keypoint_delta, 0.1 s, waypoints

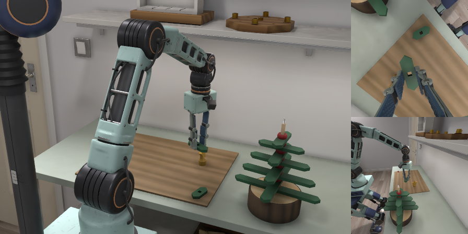R 88 601 1251, 0 100 1, -79 0 -61, 29. Base. Camera 746, 1 38 93, 100 -2 0

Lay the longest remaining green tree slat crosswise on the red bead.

R517482487495500492508500504 B500500500
